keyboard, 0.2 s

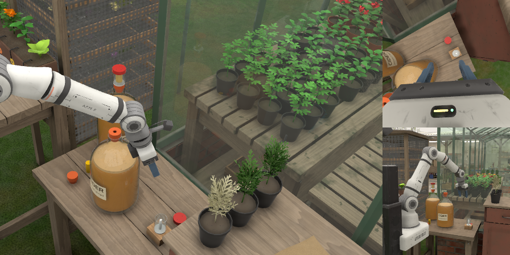R -9 1052 987, 29 95 12, 36 1 -93, 64. Camera 1369, 7 67 74, 99 -11 0

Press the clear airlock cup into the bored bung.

> d15 f43 s13 e3
